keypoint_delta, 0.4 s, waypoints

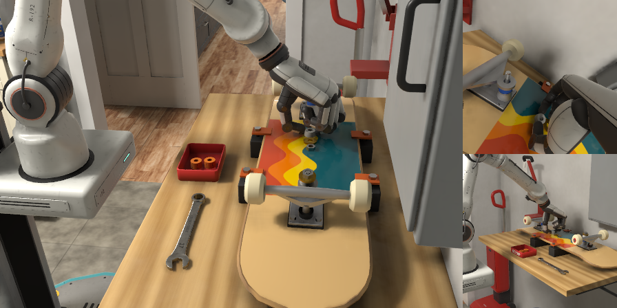R 154 516 968, -1 100 1, 99 1 -17, 8, tips 24 44 154, 25 85 156, 9 62 103, -14 57 92, -30 56 83. Base. Camera 573, -2 50 87, 100 4 0

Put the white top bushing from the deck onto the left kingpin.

R501441507508500496492500499t500504499i501496499m500500492r500500493l501501495 B500500500
